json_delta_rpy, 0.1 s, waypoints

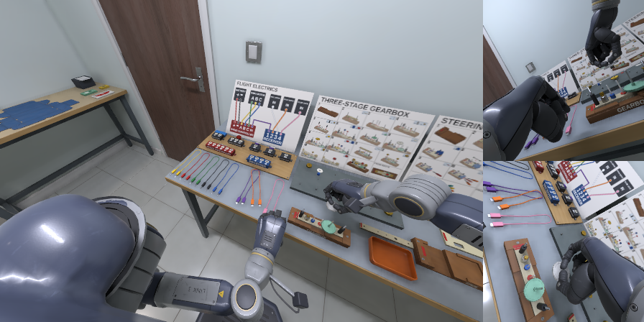R 483 -120 96, -2 -1 -100, 78 63 -3, 0, tips 17 37 106, 21 53 108, 7 45 63, -10 42 56, -22 42 51. L 373 18 70, 76 -7 -65, -65 -10 -75, 0, tips 21 -44 80, 18 -48 125, 6 -43 74, -10 -40 66, -22 -38 60. Base. Camera 106 34 573, 64 31 -70, 43 -90 0

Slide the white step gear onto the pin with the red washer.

{"right": {"position": {"x": -22.8, "y": 12.0, "z": -7.9}, "rotation": {"roll": 0.0, "pitch": 0.4, "yaw": 0.0}, "thumb": {"thumb_x": 3.0, "thumb_y": 9.0, "thumb_z": -5.0}, "index": {"index_x": -0.1, "index_y": -7.7, "index_z": -5.1}, "middle": {"middle_x": 0.0, "middle_y": 0.0, "middle_z": -0.1}, "ring": {"ring_x": 0.7, "ring_y": -0.5, "ring_z": 0.0}, "little": {"little_x": 0.4, "little_y": 0.0, "little_z": 0.1}}, "left": {"position": {"x": 0.1, "y": 0.2, "z": -0.1}, "rotation": {"roll": 0.2, "pitch": 0.2, "yaw": -0.1}, "thumb": {"thumb_x": 0.6, "thumb_y": -0.5, "thumb_z": 0.7}, "index": {"index_x": -0.7, "index_y": -1.0, "index_z": 0.5}, "middle": {"middle_x": -0.2, "middle_y": 0.2, "middle_z": 0.6}, "ring": {"ring_x": -0.1, "ring_y": -0.2, "ring_z": -0.2}, "little": {"little_x": -0.1, "little_y": -0.3, "little_z": 0.5}}, "base": {"forward": -0.1, "left": -0.3, "turn_left": 0.0}}
